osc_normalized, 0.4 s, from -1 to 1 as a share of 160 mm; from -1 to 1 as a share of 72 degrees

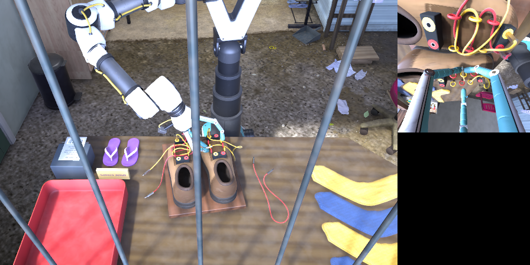R 488 -179 907, 3 45 -89, -93 33 14, 39, tips 0 -11 199, 7 2 198, -52 30 200. Base. Camera 1298 -304 1835, -69 8 -72, 14 99 -2

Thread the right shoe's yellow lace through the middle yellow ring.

[0.012, -0.054, 0.015, -0.055, -0.014, -0.001, 0.55, 0.000, -0.012, 0.012, 0.056, 0.060, 0.035, 0.000, 0.000, 0.000, 0.000, 0.000, 0.000]
